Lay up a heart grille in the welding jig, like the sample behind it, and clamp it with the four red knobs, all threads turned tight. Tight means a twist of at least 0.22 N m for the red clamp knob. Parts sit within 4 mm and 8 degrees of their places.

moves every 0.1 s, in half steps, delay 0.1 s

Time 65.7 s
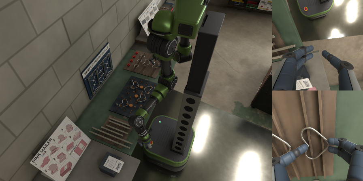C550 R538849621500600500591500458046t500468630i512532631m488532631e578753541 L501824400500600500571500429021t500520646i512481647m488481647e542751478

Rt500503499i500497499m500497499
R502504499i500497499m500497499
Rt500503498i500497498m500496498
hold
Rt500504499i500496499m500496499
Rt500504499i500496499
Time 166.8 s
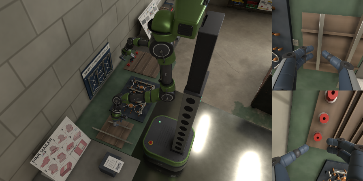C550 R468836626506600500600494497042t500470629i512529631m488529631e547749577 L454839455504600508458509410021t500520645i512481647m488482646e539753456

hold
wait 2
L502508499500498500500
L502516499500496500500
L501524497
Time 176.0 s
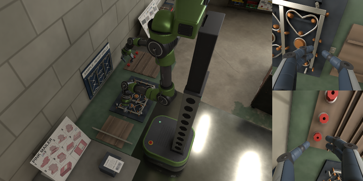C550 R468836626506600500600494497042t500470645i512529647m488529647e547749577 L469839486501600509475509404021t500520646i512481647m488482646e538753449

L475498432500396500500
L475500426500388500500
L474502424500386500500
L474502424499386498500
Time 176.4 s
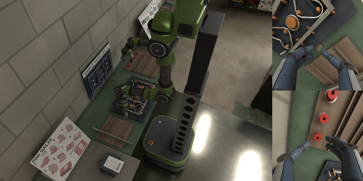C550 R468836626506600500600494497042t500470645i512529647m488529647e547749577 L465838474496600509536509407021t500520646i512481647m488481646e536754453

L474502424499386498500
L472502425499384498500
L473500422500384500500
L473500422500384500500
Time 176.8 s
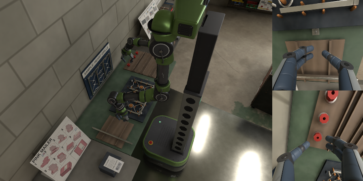C550 R468836626506600500600494497042t500470645i512529647m488529647e547749577 L460838461492600504587509452021t500520646i512481647m488481646e531754457

L474500424500386500500
L472502425500386500500
L472502425500386500500
L474502424500384500500
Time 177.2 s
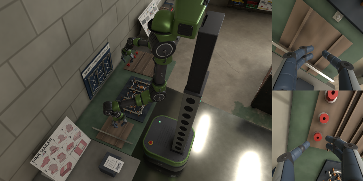C550 R468836626506600500600494497042t500470645i512529647m488529647e547749577 L454838447491600499598509520021t500520646i512481647m488481646e524754458

L475500426502388499500
L477500431502396499500
L479500441500412500500
L484502457500432500500
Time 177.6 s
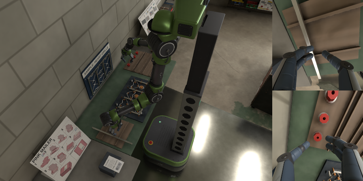C550 R468836626506600500600494497042t500470645i512529647m488529647e547749577 L450838435494600494565508576021t500520646i512481647m488481646e518754455

L489504472500456500500
L495510485500476500500
L499512494
hold
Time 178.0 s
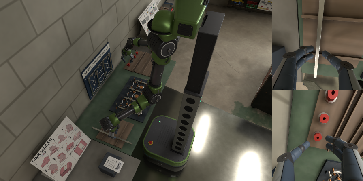C550 R468836626506600500600494497042t500470645i512529647m488529647e547749577 L448839430496600493543508590021t500520646i512481647m488481646e516754453

hold
L502502499
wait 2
L502508499
L503516497
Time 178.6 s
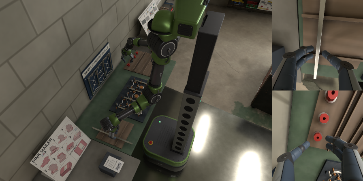C550 R468836626506600500600494497042t500470645i512529647m488529647e547749577 L448840430496600493542508590021t500520646i512481647m488481646e516754453

L503524497
L503528497499500498500
L501526497
L502522499t500495500i500505500m500504500
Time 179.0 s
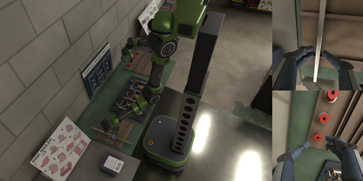C550 R468836626506600500600494497042t500470645i512529647m488529647e547749577 L448843429497600492542508590021t500520646i512481647m488481646e514753453

L502516499i500506500
L502510499t500495500m500504500
Lt500495500i500506500m500505500
Lt500495500i500506500
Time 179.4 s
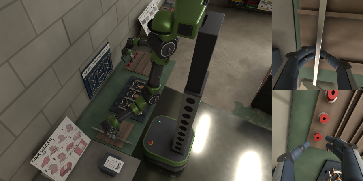C550 R468836626506600500600494497042t500470645i512529647m488529647e547749577 L448846429497600492542508590012t500515646i512487647m488485646e513753452

Lt500499500i500501500m500505500
Lt500498499i500502499m500501500
Lt500488495i500510496m500508497
Lt500478489i500518492m500515493
Lt500472483i500524488m500521489
Lt500473484
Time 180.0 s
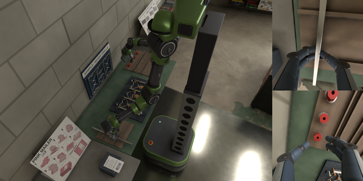C550 R468836626506600500600494497042t500470645i512529647m488529647e547749577 L448846429497600492542508590007t500512645i512489647m488488647e513753452

Lt500474485
Lt500475486
L502492499m500521489
L501482502500502500500
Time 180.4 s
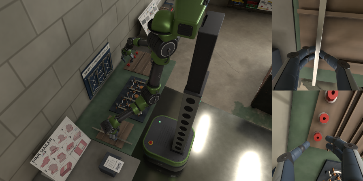C550 R468836626506600500600494497042t500470645i512529647m488529647e547749577 L448846429497600492542508590005t500511644i512489647m488488646e513753452

L504464514500506500500
L506452532501514502500
L511452563501528502500
L514462593501542502500
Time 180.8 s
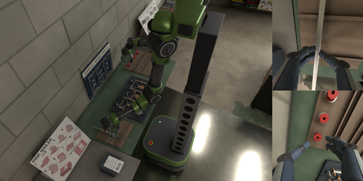C550 R468836625506600500600494497042t500470645i512529647m488529647e547749577 L448840433496600492547508588005t500511644i512488647m488488646e516754454

L518478621503554501500
L521490640503564501500
L524498652503570501500
L524502656503572501500
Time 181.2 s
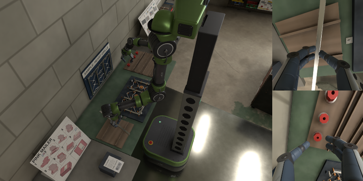C550 R468836626506600500600494497042t500470645i512529647m488529647e547749577 L451836454493600494573509568005t500511644i512488647m488488646e523754458

L525502658504572500500
L524502658504572500500t500476487i500525487
L524502658504572500500
L523502659505572502500
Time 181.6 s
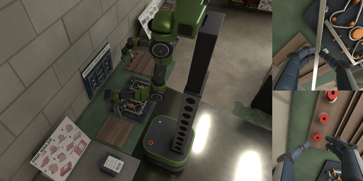C550 R468836626506600500600494497042t500470645i512529647m488529647e547749577 L455836481492600498595508530005t500511644i512488647m488488646e524754458

L523500659504572500500
L522500657506570499500
L521500651505568497500
L520502638504562498500
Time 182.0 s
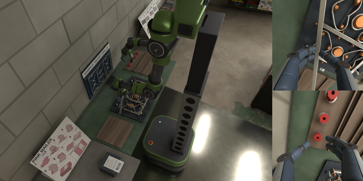C550 R468836626506600500600494497042t500470645i512529647m488529647e547749577 L459836509492600503599508488005t500511644i512488647m488488646e517754463

L516508611504550498500
L512514583504536500500
L507520548504522500500
L504522522
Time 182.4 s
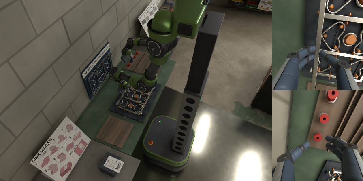C550 R468836626506600500600494497042t500470645i512529647m488529647e547749577 L462837528494600507592508461005t500511644i512488647m488488646e508751474

L503516505500504500500
L500508500
hold
L502502499502500499500
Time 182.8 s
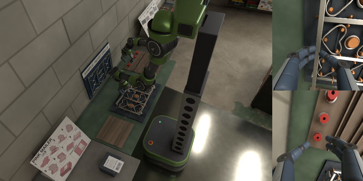C550 R468836626506600500600494497042t500470645i512529647m488529647e547749577 L462840530494600507590508458005t500511644i512488647m488488646e506750477

hold
hold
hold
hold
L501504497506500499500
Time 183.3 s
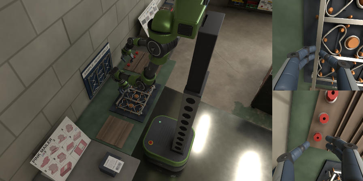C550 R468836626506600500600494497042t500470645i512529647m488529647e547749577 L462840530495600508590508458005t500511644i512488647m488488646e506750477

L503506497512498497500
L503512497512498497500
L503514497510498498500
L500514500
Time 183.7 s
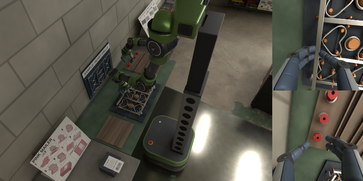C550 R468836626506600500600494497042t500470645i512529647m488529647e547749577 L462841529496599513591509459005t500511644i512488647m488488646e507751476

L498512501t500477488i500526486
L496508502502500499500
L496508500
L497508499504500498500
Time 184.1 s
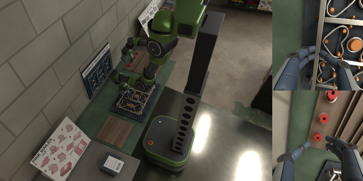C550 R468836626506600500600494497042t500470645i512529647m488529647e547749577 L462843530497599515591509459005t500511644i512489647m488488646e506750476

L498508496505500497500
L497508495
L497510493
L497512495500500500500
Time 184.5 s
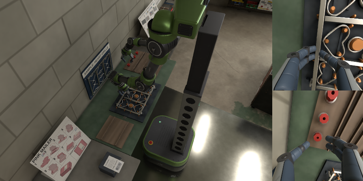C550 R468836626506600500600494497042t500470645i512529647m488529647e547749577 L461845529498599517591509460005t500511644i512489647m488489646e505750476

L498512496496500502500
L499510498
L500506500495500504500
L500504500
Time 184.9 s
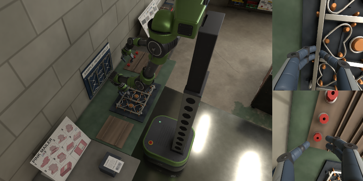C550 R468836626506600500600494497042t500470645i512529647m488529647e547749577 L461846529497599515591509459005t500511645i512489647m488489646e504750477

hold
L500502500
hold
L500502500500500500500
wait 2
R502518499 Lt500482492i500520490m500516493
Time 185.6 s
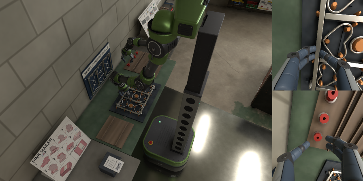C550 R468836626506600500600494497042t500470645i512529647m488529647e547749577 L461847529496599514591509459005t500511645i512489647m488489646e504750478

R504534498 L500504500t500494498i500507497m500506498
R504532498 L500502500t500501500i500499500m500499500
L500500500t500502500i500498500m500498500
R502506499501500502500 L502494499t500503500i500497500m500497500
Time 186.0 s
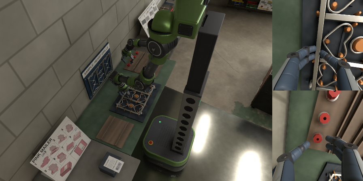C550 R469840625506600500600494497042t500470645i512529647m488529647e546748578 L461847529496599514591509459007t500513645i512488647m488488646e504749478

L501484497500498500500t500499500i500500499m500500499
L501466493500494500500t500503500i500495500m500495500
L499450483500486500500t500513500i500486500m500487501
L497446464498468501500t500515500i500485500m500486501
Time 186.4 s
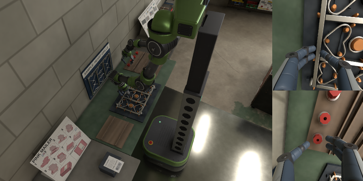C550 R469840626506600500600494497042t500470645i512529647m488529647e546748578 L461844529496599514591509460011t500515645i512486647m488486646e505750477

L492452444497448499500
L489470419497424497500m500494500
L485484401497406497500
L482496389497394497500
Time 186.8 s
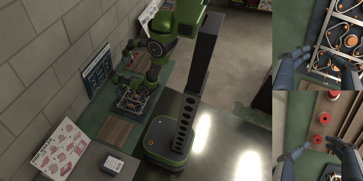C550 R469840626506600500600494497042t500470645i512529647m488529647e546748578 L459835521493599511599508487039t500529645i512472647m488472647e512753468

L483500387498388496500
L482502385498388496500
L481502383498386496500
L480502384498386496500
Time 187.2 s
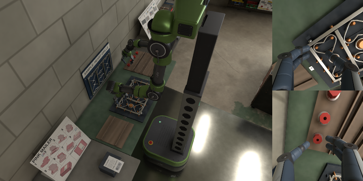C550 R469840625506600500600494497042t500470645i512529647m488529647e546748578 L456835501491599504586506550041t500530645i512471647m488471647e523754459

L481500383500386496500
L480500384501388497500
L481502383501388497500
L481502381501388497500
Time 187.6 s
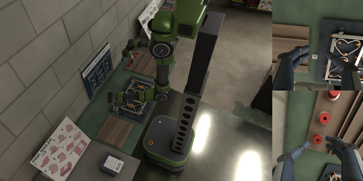C550 R469840625506600500600494497042t500470645i512529647m488529647e546748578 L452834481493600498535504594041t500530645i512471647m488471647e532754458

L479502382501386497500
L479502382501386497500
L479502382504386498500
L479502382504388498500
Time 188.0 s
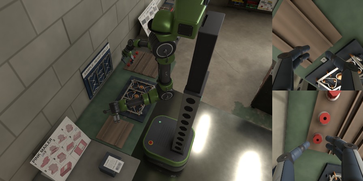C550 R469840625506600500600494497042t500470645i512529647m488529647e546748578 L448834460498600497467502594041t500530645i512471647m488471647e536754460

L480502384503390501500
L483502396501402502500
L486502412501416502500
L488502435500440500500
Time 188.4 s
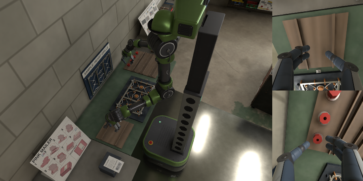C550 R469840625506600500600494497042t500470645i512529647m488529647e546748578 L445834440500600500416500554041t500530645i512471647m488471647e536754462

L492502458498460501500
L496502478498480501500
hold
hold
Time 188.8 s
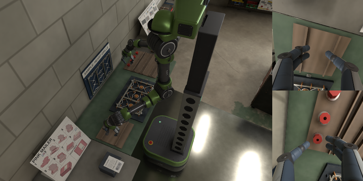C550 R469840625506600500600494497042t500470645i512529647m488529647e546748578 L443834432500600500404500527041t500530645i512471647m488471647e534754462

hold
R500508500
R500516500500502500500 L502500499500500500500
R500524500
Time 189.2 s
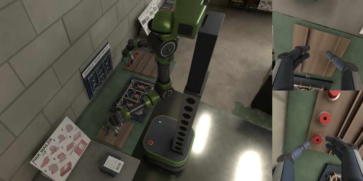C550 R469841625506600500600494497042t500470645i512529647m488529647e546748578 L443834431500600500403500526041t500530645i512471647m488471647e534754462

R500528500500502500500
R502526499
R502522499t500504500i500495500m500495500
R502516499t500505500i500494500m500494500
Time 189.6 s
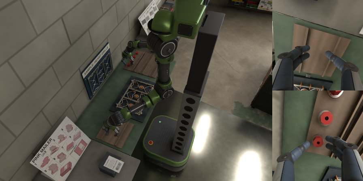C550 R469845625506600500600494496042t500470645i512529647m488529647e544747580 L443834431500600500403500526041t500530645i512471647m488471647e535754462

R500510500t500505500i500494500m500494500
Rt500505500i500494500m500494500
Rt500505500i500494500m500494500
R502502499t500505500i500494500m500494500
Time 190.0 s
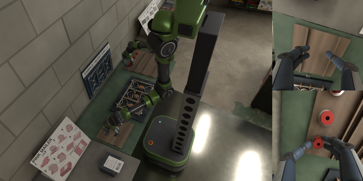C550 R468847625506600500600494495028t500476645i512522647m488522647e543747580 L443834431500600500403500526041t500530645i512471647m488471647e535754462

Rt500505500i500494499m500494499
Rt500502500i500498499m500494499
Rt500506498i500495498m500495498
Rt500517493i500486495m500487495
Rt500525488i500479492m500481492
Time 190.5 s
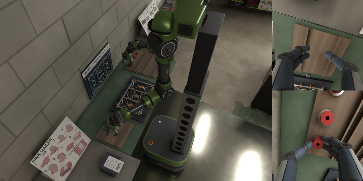C550 R469847625506600500600494495021t500479646i512518647m488518647e543747580 L443834431500600500403500526041t500530645i512471647m488471647e535754462

Rt500520491i500483494m500484494
hold
Rm500483493
Rt500520491i500482493
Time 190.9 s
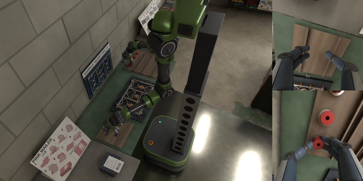C550 R469847625506600500600494495018t500482644i512517647m488517646e543747580 L443834431500600500403500526041t500530645i512471647m488471647e535754462

R500494500m500482493
R501482497
R503464488500498500500
R508450474500494500500
R512448446500486500500
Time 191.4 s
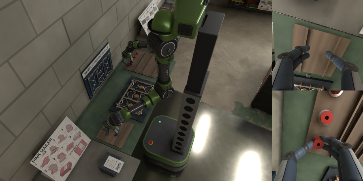C550 R468844625506600500600494496018t500482644i512517647m488517646e545748579 L443834431500600500403500526041t500530645i512471647m488471647e535754462

R518454419500478500500t500523490i500479492m500480492
R522470391500470500500t500525488i500477490m500478490
R528484370500466500500t500526487m500477490
R531494356498462501500
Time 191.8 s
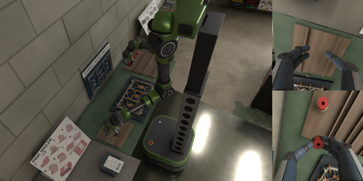C550 R471836613506600501600494507018t500482644i512517646m488517646e554752570 L443834431500600500403500526041t500530645i512471647m488471647e535754462

R531500352498460501500
R530502350498460501500
R531502352499460498500
R531502352499460498500 L500502500
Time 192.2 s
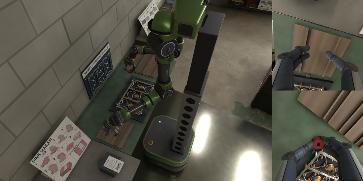C550 R476835587505600502595494530017t500482644i512517646m488517646e567754560 L443834431500600500403500526041t500530645i512471647m488471647e535754462

R531502352498460501500
R530502350498460501500
R530502350498460501500
R532502349497458499500 L502502499
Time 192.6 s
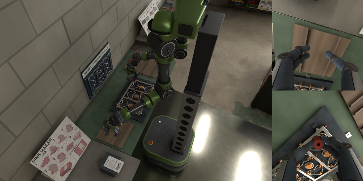C550 R481835561505600504585494552017t500482644i512517646m488517646e576754558 L443834431500600500403500526041t500530645i512471647m488471647e534754462

R530500350497460499500
R530502350497460499500
R530502350498460501500
R530502350498460501500
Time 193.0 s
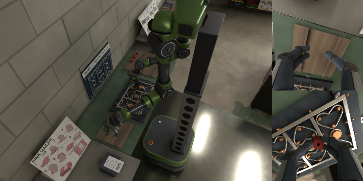C550 R486834535504600505570493571017t500482644i512517646m488517646e578754559 L443834431500600500403500526041t500530645i512471647m488471647e534754462

R530502350497460499500
R529502348497460499500
R528502351497460499500
R525502359497462499500
